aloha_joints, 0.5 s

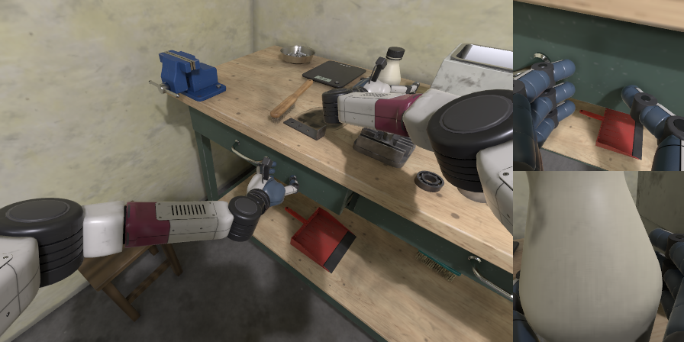R joints 105 14 53 38 28 75 22, 874 -423 985, 54 -84 -5, -84 -54 -1, 94, tips 0 -57 145, 23 55 146, 0 55 147, -23 55 147. L joints 81 12 78 80 -18 42 11, 728 -104 795, 83 -48 -28, -50 -86 0, 46, tips 0 32 145, 23 -31 147, 0 -31 146, -23 -31 146. Torso joints 138. Camera 216 -4 1283, 74 -4 -67, -6 -100 0
[1.417, 0.213, 1.365, 1.400, -0.314, 0.727, 0.193, 0.36, 0.000, 0.032, 0.145, 0.023, -0.031, 0.147, 0.000, -0.031, 0.146, -0.023, -0.031, 0.146, 1.828, 0.237, 0.924, 0.665, 0.491, 1.316, 0.385, 0.74, 0.000, -0.057, 0.145, 0.023, 0.055, 0.146, 0.000, 0.055, 0.147, -0.023, 0.055, 0.147, 0.138]

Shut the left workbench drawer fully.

[1.409, 0.149, 1.388, 1.290, -0.315, 0.680, 0.186, 0.39, 0.000, 0.035, 0.146, 0.023, -0.030, 0.147, 0.000, -0.031, 0.146, -0.023, -0.032, 0.146, 1.828, 0.237, 0.924, 0.666, 0.491, 1.317, 0.386, 0.75, 0.000, -0.056, 0.145, 0.023, 0.055, 0.146, 0.000, 0.056, 0.147, -0.023, 0.056, 0.147, 0.138]
